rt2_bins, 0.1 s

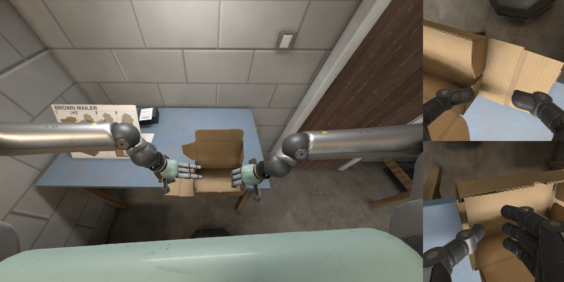R 368 -138 106, 18 33 -93, -2 94 33, 20, tips 0 -19 145, 23 18 147, 0 18 146, -23 18 146. L 384 121 116, 3 -30 -95, -9 95 -31, 40, tips 0 29 129, 23 -102 129, 0 -28 131, -23 -101 130. Base. Head -3 52. Camera 130 -4 706, 61 -3 -79, -5 -100 0

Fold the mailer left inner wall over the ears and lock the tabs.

0 130 136 126 114 129 125 215 128 128 128 128 128 128 128 128 128 128 128 128 124 136 132 114 127 132 174 128 128 128 128 128 128 128 128 128 128 128 128 128 128 128 128 128
